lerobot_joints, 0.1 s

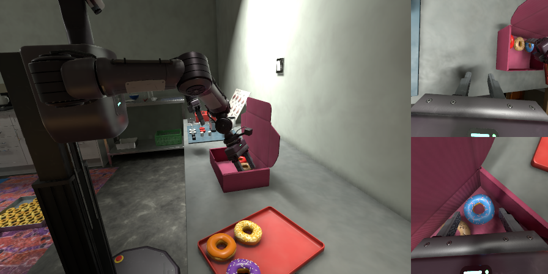R joints 92 -3 -122 66 -73 -13 25, 587 -61 44, 37 -34 -87, -68 -73 0, 82. L joints 105 84 -108 113 -60 12 -60, 473 309 168, 28 -40 -87, -7 -92 39, 35. Torso joints 731. Base. Camera 306 -732 431, 16 94 -31, 98 -19 -6
{"right_j1.pos": 91.5, "right_j2.pos": -3.1, "right_j3.pos": -122.1, "right_j4.pos": 66.0, "right_j5.pos": -73.1, "right_j6.pos": -13.5, "right_j7.pos": 25.5, "right_grip.pos": 74, "left_j1.pos": 105.0, "left_j2.pos": 84.2, "left_j3.pos": -108.3, "left_j4.pos": 112.6, "left_j5.pos": -59.8, "left_j6.pos": 12.4, "left_j7.pos": -59.8, "left_grip.pos": 32, "t1.pos": 731.4, "forward.pos": 0.0, "left.pos": 0.0, "turn_left.pos": 0.0}

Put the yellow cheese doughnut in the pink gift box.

{"right_j1.pos": 95.3, "right_j2.pos": -2.5, "right_j3.pos": -118.9, "right_j4.pos": 71.5, "right_j5.pos": -77.4, "right_j6.pos": -12.8, "right_j7.pos": 27.9, "right_grip.pos": 74, "left_j1.pos": 105.0, "left_j2.pos": 84.3, "left_j3.pos": -108.3, "left_j4.pos": 112.6, "left_j5.pos": -59.7, "left_j6.pos": 12.4, "left_j7.pos": -59.7, "left_grip.pos": 32, "t1.pos": 731.5, "forward.pos": 0.0, "left.pos": 0.0, "turn_left.pos": 0.0}
